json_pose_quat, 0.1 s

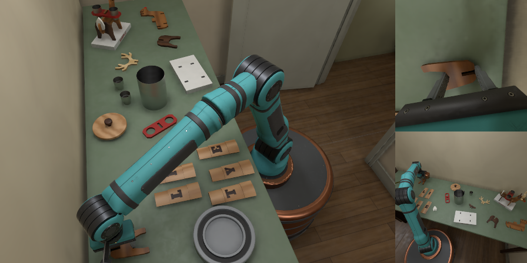R 770 344 13, 0 0 -100, 100 0 0, 62. Camera 628 664 894, -18 -60 -78, -96 29 0
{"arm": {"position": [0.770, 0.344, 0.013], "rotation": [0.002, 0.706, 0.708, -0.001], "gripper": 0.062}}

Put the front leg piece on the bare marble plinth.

{"arm": {"rotation": [0.001, 0.707, 0.707, -0.002], "gripper": 0.052}}
